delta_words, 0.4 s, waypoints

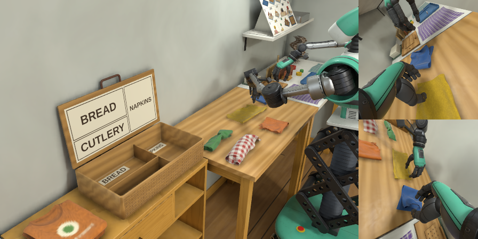R 630 768 1993, -2 100 1, -99 -2 -16, 31, tips 15 24 124, 21 69 126, 4 70 125, -12 70 121, -27 72 109. L 460 853 1892, 1 100 2, -47 2 -88, 47, tips 15 -16 124, 21 -78 125, 4 -78 125, -12 -78 122, -27 -80 109. Base. Camera 1712, 0 46 89, 100 0 0

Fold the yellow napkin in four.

R right 0 close 1t500500500i500500500m500500500l500500500 L right 9 down 8 near 11 tipnear 2 cw 10 tipleft 1 open 1t500500500i500500500m500500500r500500500l500500500 B500500500
